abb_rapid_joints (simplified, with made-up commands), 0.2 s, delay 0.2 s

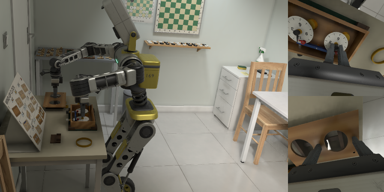R joints 73 55 -88 93 -101 79 -141, 460 -292 54, 0 0 -100, 0 -100 0, 88. L joints 83 25 -105 122 -105 78 107, 296 51 69, -1 0 -100, -14 99 0, 12. Torso joints 405. Base. Camera 379 1680 854, -24 -90 -37, -97 21 11
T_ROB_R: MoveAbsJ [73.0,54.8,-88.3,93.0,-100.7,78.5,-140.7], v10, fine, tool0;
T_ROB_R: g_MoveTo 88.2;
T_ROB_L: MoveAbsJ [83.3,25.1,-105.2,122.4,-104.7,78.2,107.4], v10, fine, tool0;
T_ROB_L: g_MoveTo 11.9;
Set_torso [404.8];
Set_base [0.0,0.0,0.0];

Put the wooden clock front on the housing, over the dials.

T_ROB_R: MoveAbsJ [72.2,54.4,-88.5,92.3,-101.1,77.6,-140.9], v20, fine, tool0;
T_ROB_L: MoveAbsJ [82.0,24.9,-106.2,121.5,-106.4,77.3,107.1], v50, fine, tool0;
T_ROB_L: g_MoveTo 0.2;
Set_base [0.1,0.0,0.0];
